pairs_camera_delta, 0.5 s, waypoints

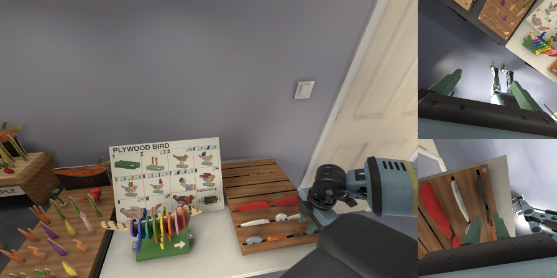R 328 289 558, 1 85 53, 16 53 -84, 28. L -401 112 85, 0 85 53, 88 -25 40, 110. Base. Head -28 32. Camera 600, 0 -85 -53

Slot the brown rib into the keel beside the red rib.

R: position x=+0 y=+24 z=+15 rotation rx=+0.0 ry=+0.3 rz=+0.2 | L: position x=+0 y=+0 z=+0 | base forward=+0 left=+0 turn_left=+0.0
